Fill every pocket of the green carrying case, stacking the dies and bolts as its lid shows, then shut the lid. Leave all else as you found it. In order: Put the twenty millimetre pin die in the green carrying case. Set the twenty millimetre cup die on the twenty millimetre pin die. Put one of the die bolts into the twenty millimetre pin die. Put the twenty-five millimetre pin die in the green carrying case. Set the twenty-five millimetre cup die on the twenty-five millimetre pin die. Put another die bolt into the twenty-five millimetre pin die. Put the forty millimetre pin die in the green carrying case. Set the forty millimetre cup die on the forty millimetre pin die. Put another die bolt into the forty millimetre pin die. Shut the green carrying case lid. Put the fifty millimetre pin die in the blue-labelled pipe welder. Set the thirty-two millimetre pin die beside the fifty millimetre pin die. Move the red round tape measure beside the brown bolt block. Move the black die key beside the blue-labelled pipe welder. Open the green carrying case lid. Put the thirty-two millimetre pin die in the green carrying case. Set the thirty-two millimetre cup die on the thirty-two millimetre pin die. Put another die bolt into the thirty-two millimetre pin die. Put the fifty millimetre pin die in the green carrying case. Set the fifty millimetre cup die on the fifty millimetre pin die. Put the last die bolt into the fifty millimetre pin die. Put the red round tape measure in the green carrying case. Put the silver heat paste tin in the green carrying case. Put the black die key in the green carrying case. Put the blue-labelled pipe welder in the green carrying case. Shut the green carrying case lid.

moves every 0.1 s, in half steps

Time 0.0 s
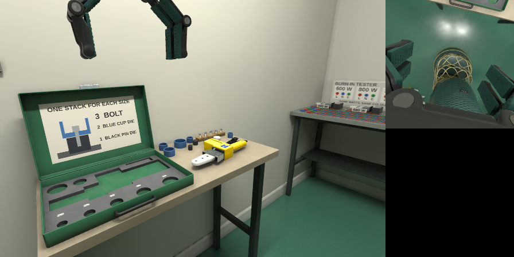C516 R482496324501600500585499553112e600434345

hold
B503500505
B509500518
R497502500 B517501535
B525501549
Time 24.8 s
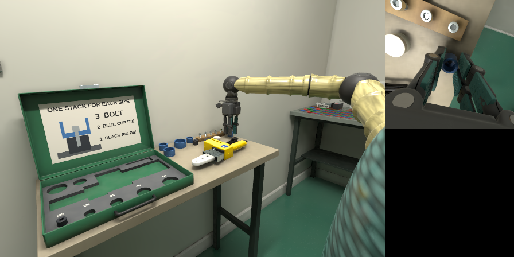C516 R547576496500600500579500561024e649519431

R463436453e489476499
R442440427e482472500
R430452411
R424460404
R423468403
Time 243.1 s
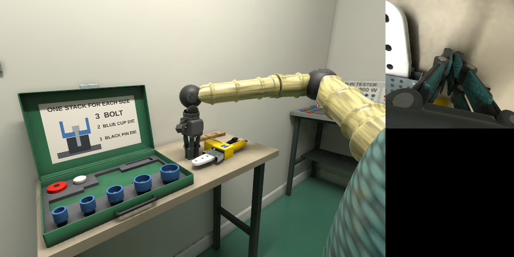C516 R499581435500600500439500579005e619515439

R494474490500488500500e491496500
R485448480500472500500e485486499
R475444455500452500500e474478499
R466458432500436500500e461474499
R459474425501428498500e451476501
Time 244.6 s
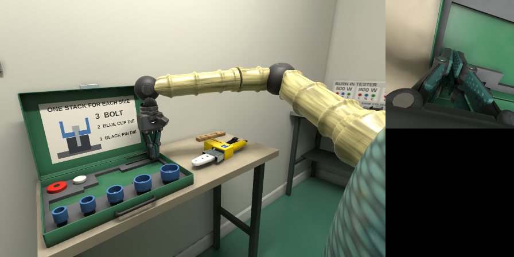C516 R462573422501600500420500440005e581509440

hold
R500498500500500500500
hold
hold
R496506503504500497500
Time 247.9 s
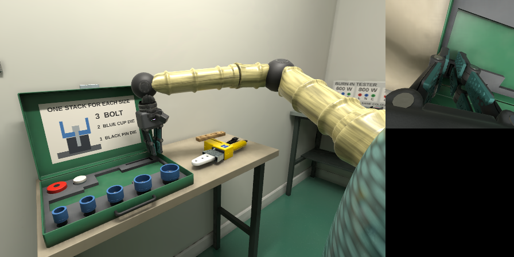C516 R466568422506600505422508438022e581505438

R608474506496498503522e615516511
R618482523e627526508
R617488539496500503523e628534502
R613492550496500503500e623542497
R613494557497498501523
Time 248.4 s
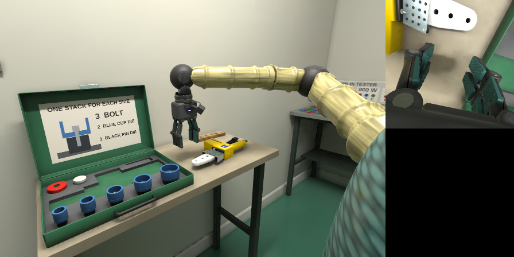C516 R497563429502600503422503437062e615513440

R610496562497498501500
R606498560497498501515
R589498550497498501500
R567500537497500501500
R534500521
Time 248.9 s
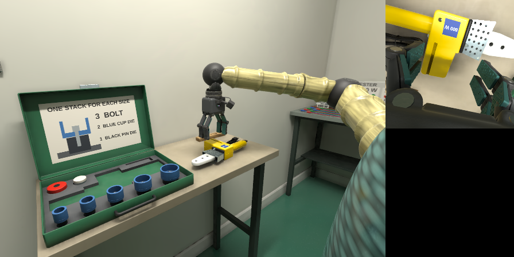C516 R522562443499600500423499436088e640524435

R513500506501500498500
R500500500
hold
R498502499
R497516501
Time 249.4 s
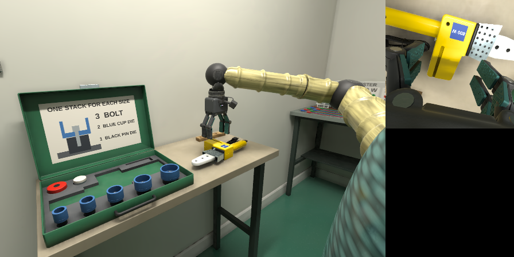C516 R523563444500600500423500436088e642525435

R496530505500502500500
R496534503
R497530501e499512502
R498526499e504516502
R501524498
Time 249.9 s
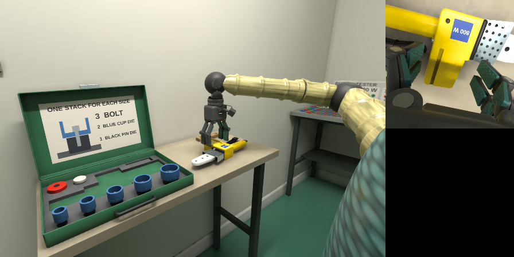C516 R523571445500600500423500437088e642528435

R501514498
hold
hold
R500500500500500500460
R500500500500500500460
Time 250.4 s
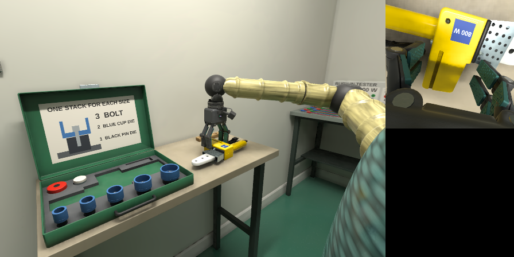C516 R523573445500600500423500437081e642528435

R499498497500500500460
R499498497500500500460
R499498497500500500490
R500498500500500500490
R500498500500500500490
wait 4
R494476495
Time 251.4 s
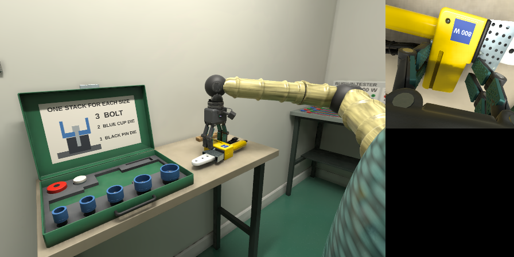C516 R523573445500600500423500437071e642528435

R486452489
R459436474
R433434459501502498500
R413444447
R401458439500502500500e404450514
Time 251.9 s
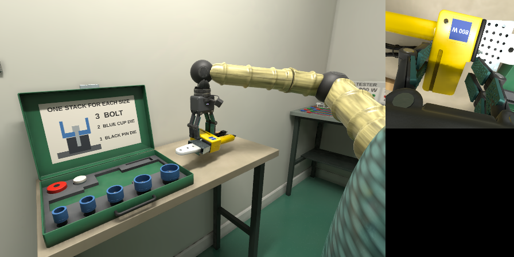C516 R507559436500600500422500438070e628517438

R397470437502502501500
R400480441
R398484440500502500500e394460502
R395486436
R395488436500502500500
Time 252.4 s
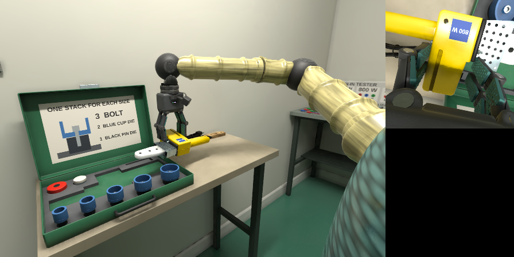C516 R478555419500600500420500439070e600505439

R399490438500502500500
R399492438e392474484
R396496439500502500500e390480480
R396500439e390482476
R399500438500502500500e392484470
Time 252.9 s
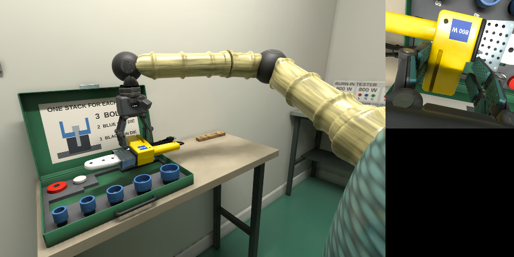C516 R450554402501600500419500441070e569498434

R406508441502502501500e399490469
R415518450501502503500e412498471
R441528467499502502500e438508481
R468536483
R489540495
